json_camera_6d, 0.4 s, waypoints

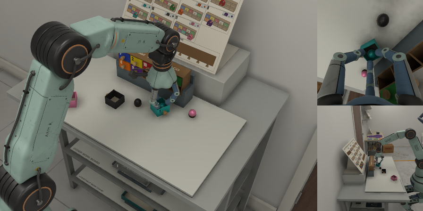R 7 -15 1264, -2 71 70, 48 -61 63, 30, tips 0 -23 146, 20 11 146, -20 11 147. Base. Camera 1732, 3 -71 -70
{"arm": {"position": [0.007, -0.015, 1.264], "rotation": [-0.877, -0.353, 0.325, 0.480, -0.610, 0.630], "gripper": 0.030, "thumb": [0.000, -0.023, 0.146], "index": [0.020, 0.011, 0.146], "middle": [-0.020, 0.011, 0.147]}, "base": [0.000, 0.000, 0.000]}

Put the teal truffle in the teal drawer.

{"arm": {"position": [0.008, -0.023, 1.258], "rotation": [-0.877, -0.353, 0.325, 0.480, -0.610, 0.630], "gripper": 0.019, "thumb": [0.000, -0.017, 0.147], "index": [0.015, 0.009, 0.147], "middle": [-0.013, 0.008, 0.147]}, "base": [0.000, 0.000, 0.000]}
